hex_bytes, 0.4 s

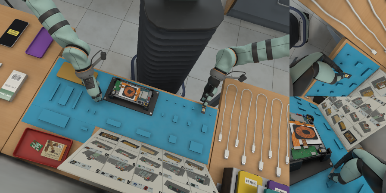R -128 709 276, 15 99 4, 21 1 -98, 8, tips 13 25 105, 13 54 105, 5 37 62. L 292 684 238, -45 6 -89, 5 -99 -9, 0, tips 14 -35 104, 15 -44 105, 5 -38 52. Base. Camera 724, 7 93 36, 100 -8 0

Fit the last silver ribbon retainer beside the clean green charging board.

80880280B7F2807871E48800800800800800800800800800800800800800800800FFF800800800800800800800800800800800800
